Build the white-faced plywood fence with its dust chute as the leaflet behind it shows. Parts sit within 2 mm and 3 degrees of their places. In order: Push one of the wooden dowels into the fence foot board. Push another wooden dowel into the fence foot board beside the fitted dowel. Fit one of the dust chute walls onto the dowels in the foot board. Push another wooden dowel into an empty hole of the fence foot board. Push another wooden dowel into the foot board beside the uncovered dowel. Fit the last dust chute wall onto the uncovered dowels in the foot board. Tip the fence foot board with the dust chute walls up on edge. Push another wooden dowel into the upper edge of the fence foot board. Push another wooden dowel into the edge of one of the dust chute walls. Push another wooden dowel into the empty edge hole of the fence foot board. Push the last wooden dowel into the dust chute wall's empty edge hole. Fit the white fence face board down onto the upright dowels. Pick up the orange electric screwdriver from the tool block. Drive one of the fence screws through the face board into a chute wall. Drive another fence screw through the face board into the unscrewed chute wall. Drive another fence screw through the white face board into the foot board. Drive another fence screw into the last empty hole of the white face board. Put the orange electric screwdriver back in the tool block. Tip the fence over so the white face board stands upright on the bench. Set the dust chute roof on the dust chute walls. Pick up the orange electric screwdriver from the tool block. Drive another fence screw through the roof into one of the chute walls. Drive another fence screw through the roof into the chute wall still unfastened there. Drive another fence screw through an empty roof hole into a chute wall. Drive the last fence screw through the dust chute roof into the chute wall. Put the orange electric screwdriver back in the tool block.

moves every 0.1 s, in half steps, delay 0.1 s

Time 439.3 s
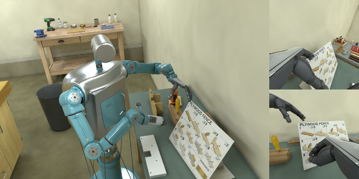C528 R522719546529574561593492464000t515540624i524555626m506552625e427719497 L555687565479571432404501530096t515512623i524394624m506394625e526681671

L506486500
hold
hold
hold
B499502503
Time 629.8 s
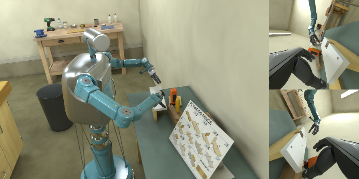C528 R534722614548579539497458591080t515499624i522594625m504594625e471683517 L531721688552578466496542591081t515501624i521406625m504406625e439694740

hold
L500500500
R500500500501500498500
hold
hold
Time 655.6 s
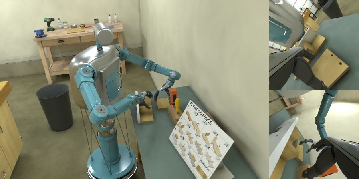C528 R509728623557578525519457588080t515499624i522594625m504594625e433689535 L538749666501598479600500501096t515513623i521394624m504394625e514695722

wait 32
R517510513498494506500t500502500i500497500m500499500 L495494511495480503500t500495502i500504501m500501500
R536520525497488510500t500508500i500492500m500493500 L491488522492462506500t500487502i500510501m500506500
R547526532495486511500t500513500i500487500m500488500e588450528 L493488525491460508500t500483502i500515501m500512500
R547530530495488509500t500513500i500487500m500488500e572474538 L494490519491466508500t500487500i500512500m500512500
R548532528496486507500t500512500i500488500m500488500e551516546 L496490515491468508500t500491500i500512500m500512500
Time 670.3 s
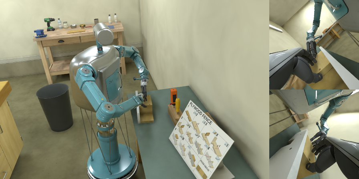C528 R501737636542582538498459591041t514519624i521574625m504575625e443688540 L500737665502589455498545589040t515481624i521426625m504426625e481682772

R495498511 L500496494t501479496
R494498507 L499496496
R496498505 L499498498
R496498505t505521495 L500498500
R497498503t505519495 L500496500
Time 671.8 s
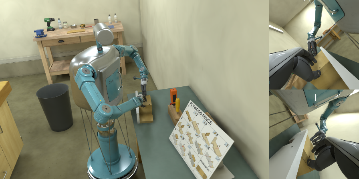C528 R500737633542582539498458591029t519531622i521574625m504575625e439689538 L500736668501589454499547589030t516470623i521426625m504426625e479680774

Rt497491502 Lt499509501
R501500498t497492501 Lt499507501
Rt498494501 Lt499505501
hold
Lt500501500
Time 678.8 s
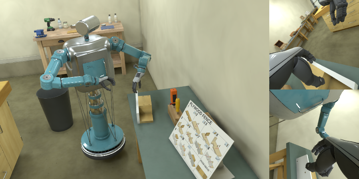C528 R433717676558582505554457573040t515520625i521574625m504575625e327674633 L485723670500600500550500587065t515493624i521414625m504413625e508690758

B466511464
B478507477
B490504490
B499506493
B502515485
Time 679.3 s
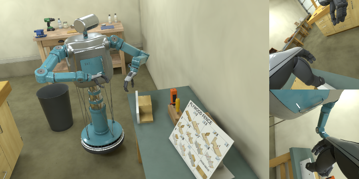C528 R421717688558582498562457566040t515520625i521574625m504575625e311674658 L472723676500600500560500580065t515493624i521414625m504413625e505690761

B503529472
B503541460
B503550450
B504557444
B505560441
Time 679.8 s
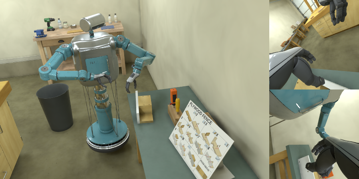C528 R428717688557582491570457558040t515520625i521574625m504575625e315674672 L477723670500600500569500572065t515493624i521414625m504413625e520690750

B505560440
B505557443
B504551449
B503542458
B502531468
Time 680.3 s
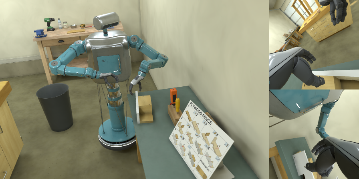C528 R441717688554582479581458541040t515520625i521574625m504575625e327674697 L485723659500600500583500555065t515493624i521414625m504413625e545690728

B501519480
B500508492
B498507493
B493517482
B489531469
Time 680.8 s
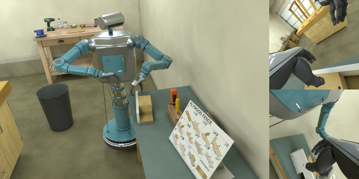C528 R445717687552582475584457535040t515520625i521574625m504575625e332674705 L486723655500600500587500549065t515493624i521414625m504413625e551690720

B485542458
B483550450
B482556444
B481558442
B481557443
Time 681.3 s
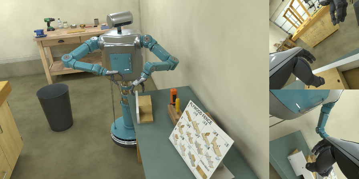C528 R454717694547582467588457520040t515520625i521574625m504575625e346674731 L489723656500600500594500534065t515493624i521414625m504413625e564690709

B483553446
B485547452
B487538461
B490528472
B494516484
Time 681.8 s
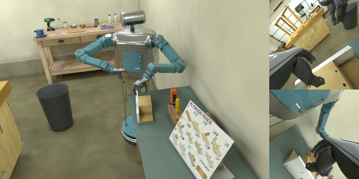C528 R467717700540582458591458503040t515520625i521574625m504575625e367674757 L494723656500600500599500515065t515493624i521414625m504413625e577690693

hold
hold
hold
hold
hold
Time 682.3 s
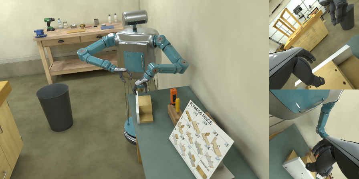C528 R468717701539582457590457500040t515520625i521574625m504575625e371674760 L494723656500600500599500512065t515493624i521414625m504413625e579690691

hold
hold
L518482486
L538462473500498500500
L557448458501496498500
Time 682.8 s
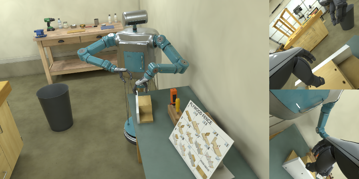C528 R468717701538582457590457500040t515520625i521574625m504575625e371674760 L496722655500600500599500512065t515493624i521414625m504413625e580689690

L566440450
L574440443503498497500
L578444443504498495500
L583450446501498496500
L590458452
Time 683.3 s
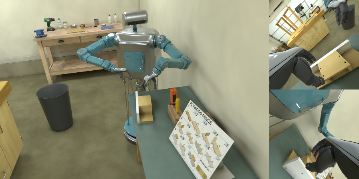C528 R468717701538582457590457500040t515520625i521574625m504575625e371674760 L513707641502600501599498514065t515493624i521414625m504413625e585680689

L595466458500498500500
L600472461
L603482464498498499500
L602490470498498501500
L583498477
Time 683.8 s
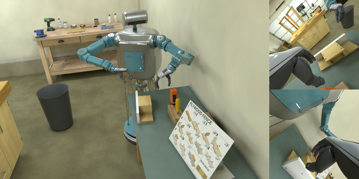C528 R468717701538582457590457500040t515520625i521574625m504575625e371674760 L539699630502600501599498516065t515493624i521414625m504413625e590673690

L560500485499500502500
L538500490
L524500494
L511500497498500499500
hold
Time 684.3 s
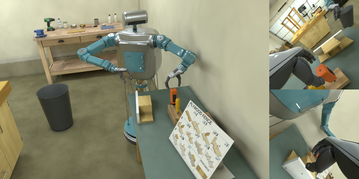C528 R468717701538582457590457500040t515520625i521574625m504575625e371674760 L554698626500600500599500516065t515493624i521414625m504413625e593671692

L500502500500500500500
hold
hold
hold
L496518501500502500500
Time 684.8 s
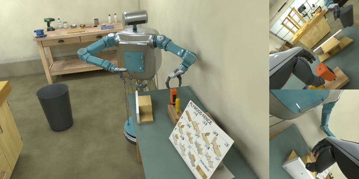C528 R468717701538582457590457500040t515520625i521574625m504575625e371674760 L554698626500600500599500516065t515493624i521414625m504413625e593671692

L494536500500504500500
L496550501502504501500
L498554499
L498558499
L500558500
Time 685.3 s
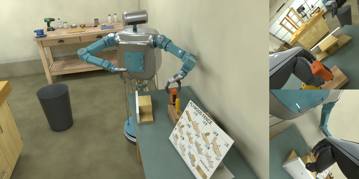C528 R468717701538582457590457500040t515520625i521574625m504575625e371674760 L553709626500600501599500514065t515493624i521414625m504413625e593674693

L500554500e502512507
L500548500
L502538501
L500528500
L500514500
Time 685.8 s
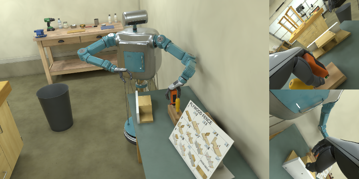C528 R468717701538582457590457500040t515520625i521574625m504575625e371674760 L553722626500600501599500514065t515493624i521414625m504413625e593678694

hold
L500500500
Lt500496500i500503500m500503500
Lt500491500i500508500m500508500
Lt500487500i500512500m500512500
Lt500489500i500512500m500512500
Lt500490500i500512500m500512500
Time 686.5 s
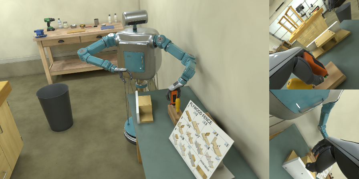C528 R468717701538582457590457500040t515520625i521574625m504575625e371674760 L553723626500600501599500514050t515485624i521421626m504421625e593679694

Lt500501500i500501500m500499500
Lt501493499i500503499m500499499
Lt501484496i499508497m500502498
Lt502478495i499513497m500506498
hold
Lt502478494i500516496m500509498
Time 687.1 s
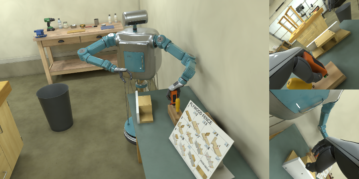C528 R468717701538582457590457500040t515520625i521574625m504575625e371674760 L554723626500600501599500514037t515479624i521428625m504427625e593679694

hold
Lt502477494
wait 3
L498498499
hold
hold
L498486499
L498472499
L500454500
L499438502
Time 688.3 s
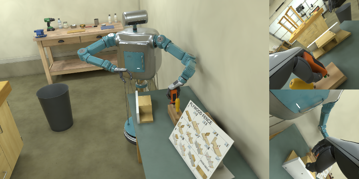C528 R468717701538582457590457500040t515520625i521574625m504575625e371674760 L553720626500600501599500514037t515480624i521428625m504428625e593678694

L499432502
L500436500
L500444500
L500454500
L500466500
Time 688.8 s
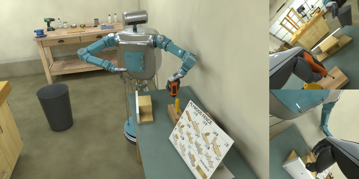C528 R468717701538582457590457500040t515520625i521574625m504575625e371674760 L553704626500600501599500514037t515479624i521428625m504428625e593673692

L500478500
L500488500
hold
hold
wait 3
Le492514498
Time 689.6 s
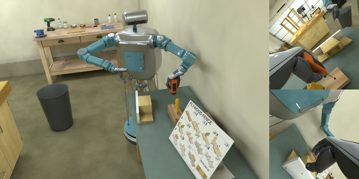C528 R468717701538582457590457500040t515520625i521574625m504575625e371674760 L553700626500600501599500514037t515479624i521428625m504428625e592672691

Le483526495
Le479530494
Le477528494
Lt501477494i499515497m501508498e475526493
Le479520494
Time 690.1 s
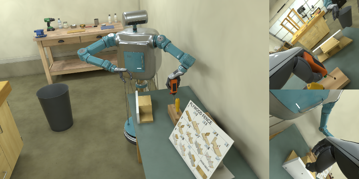C528 R468717701538582457590457500040t515520625i521574625m504575625e371674760 L553700626500600501599500514037t515479624i521428625m504428625e588677690

hold
hold
hold
L499470504497484497500
L496442505495468496500
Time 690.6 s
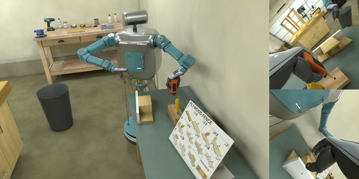C528 R468717701538582457590457500040t515520625i521574625m504575625e371674760 L553700626500600501599500515037t515479624i521428625m504428625e586680689

L499426504493458496500
L505424497493452494500
L511428489493450494500
L517436484493450494500
L527450478495448495500
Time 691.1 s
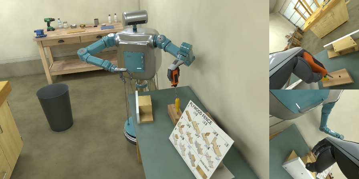C528 R468717701538582457590457500040t515520625i521574625m504575625e371674760 L555682625506600496585497553037t515479624i521428625m504428625e590676691

L537462473496448493500
L544478469496450493500
L550490468496450493500
L555500467496450493500
L557506466498450493500
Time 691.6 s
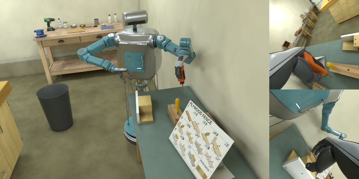C528 R468717701538582457590457500040t515520625i521574625m504575625e371674760 L566675617515599497551495586037t515479624i521428625m504428625e591671690

L559516466497450495500
L559526466495448495500
L561534467495448496500
L559536466494450498500
L558538468494450500500
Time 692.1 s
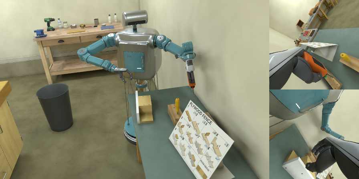C528 R468717701538582457590457500040t515520625i521574625m504575625e371674760 L582682608518598503506496600037t515479624i521428625m504428625e591670690

L560538471493450502500
L562542478492450506500
L564546484493452511500
L570552494492454514500
L575556500489456516500
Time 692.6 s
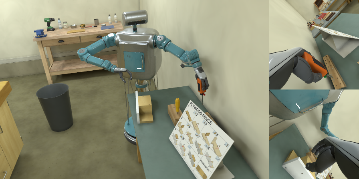C528 R468717701538582457590457500040t515520625i521574625m504575625e371674760 L599693602511599504461501592037t515479624i521428625m504428625e590673690

L571558507492462514500
L557554512494472513500
L533546509496484507500
L514536504
L502524501
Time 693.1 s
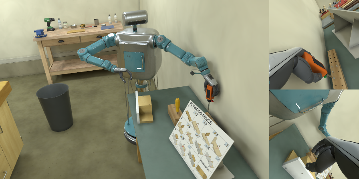C528 R468717701538582457590457500040t515520625i521574625m504575625e371674760 L612708603499600499439500579037t515479624i521428625m504428625e593677694

L500514500
hold
hold
hold
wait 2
L499500504499500498500
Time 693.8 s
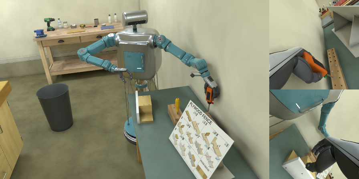C528 R468717701538582457590457500040t515520625i521574625m504575625e371674760 L613711603500600499439500579037t515479624i521428625m504428625e593678694

L498502506497500497500
L499502504497500497500
L499500502496500499500
hold
hold
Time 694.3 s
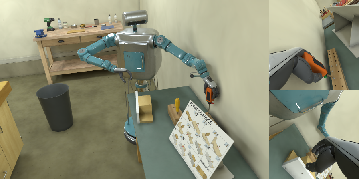C528 R468717701538582457590457500040t515520625i521574625m504575625e371674760 L613712604501600497439503579037t515479624i521428625m504428625e595680696

hold
Lt503477494m500508497
hold
hold
L499500502
L500502500
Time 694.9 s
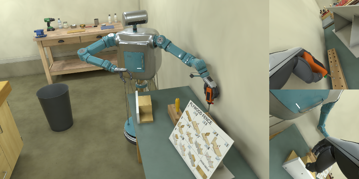C528 R468717701538582457590457500040t515520625i521574625m504575625e371674760 L612712604501600497439503579037t516480624i521428625m504428625e595680697

L500502500
L500502500
L499502502
L499504502
L500506500
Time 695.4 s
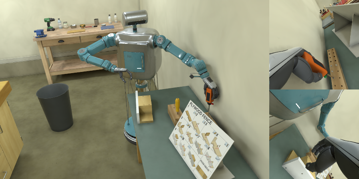C528 R468717701538582457590457500040t515520625i521574625m504575625e371674760 L612713604501600497439503579037t516480624i521428625m504428625e595680697

L500506500
hold
L500504500
hold
hold
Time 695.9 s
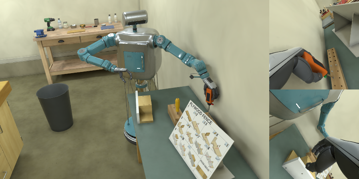C528 R468717701538582457590457500040t515520625i521574625m504575625e371674760 L613713604501600496439504579037t516479624i521428625m504428625e595681697

L500502500
L500500500
L500498500
hold
Lt501477494i500515496
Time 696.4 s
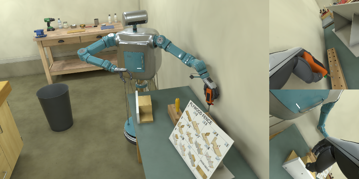C528 R468717701538582457590457500040t515520625i521574625m504575625e371674760 L613713604501600497439503579037t516480624i521428625m504428625e595681697

hold
hold
L500486500
L500472500
L500456500
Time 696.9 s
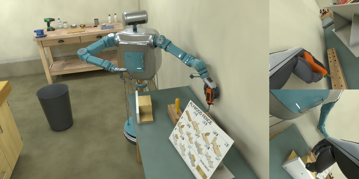C528 R468717701538582457590457500040t515520625i521574625m504575625e371674760 L613712604501600497439503579037t515480624i522428625m504428625e595680697

L498446501
L493438502501502498500
L482434505502504499500
L449442513506514500500
L416456520510522501500
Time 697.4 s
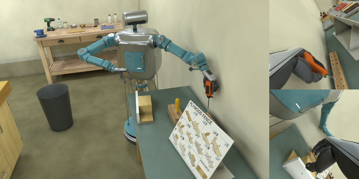C528 R468717701538582457591457500040t515520625i521574625m504575625e371674760 L610697605502600498441503581037t515480624i522428625m504428625e595676695

L398466526514530502500
L394470531514532504500e491498493
L395474535514536504500e493500496
L396476540511538505500e489504493
L393482541511540505500e488508492
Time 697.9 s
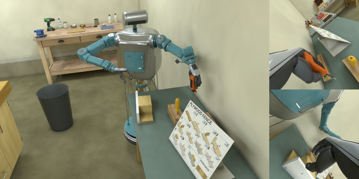C528 R468717701538582457591457500040t515520625i521574625m504575625e371674760 L583689613502600508466493594037t515480624i522428625m504428625e593675693

L394486546511542507500
L397488551508546508500e496504499
L398488553504548507500e512490508
L401490558502548509500e514488508
L403490560502548509500e503500503
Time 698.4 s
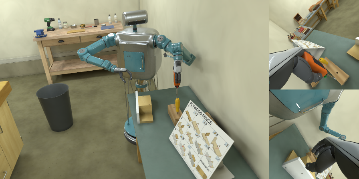C528 R468717701538582457591457500040t515520625i521574625m504575625e371674760 L556686626501599513506487599037t515480624i522428625m504428625e592675692

L402490562500550508500e500502500
L403488565497550510500e502500501
L407484568495548509500e495502496
L407484568493546509500
L406486570493546509500
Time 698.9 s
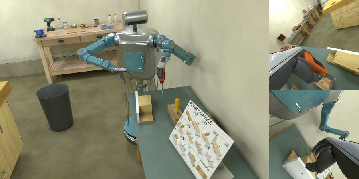C528 R468717701538582457591457500040t515520625i521574625m504575625e371674760 L532683643500600510548491587037t515480624i522428625m504428625e592675692

L406486570492546506500
L407488568492546506500
L407494566492544506500
L411504561490544506500
L419512552491540504500
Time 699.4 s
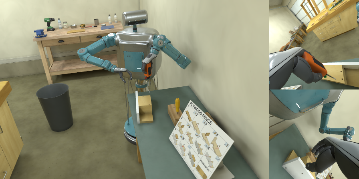C528 R468717701538582457590457500040t515520625i521574625m504575625e371674760 L507681661498600502580500561037t515480624i522429625m504428625e582679687

L449522534495526503500
L477528515499512502500
L495524505
L498516501
hold
